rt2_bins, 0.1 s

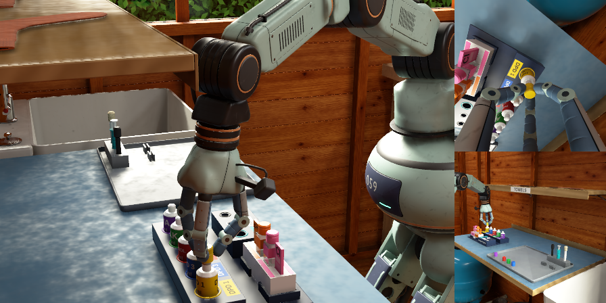R 578 394 106, 12 1 -99, 99 2 12, 14, tips 0 -16 146, 13 7 146, -12 7 146. Base. Camera 778 1164 512, -27 -91 -32, -96 29 -1

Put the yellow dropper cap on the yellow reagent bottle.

0 128 127 125 128 128 128 254 128 128 128 128 128 128 128 128 128 128 128 128
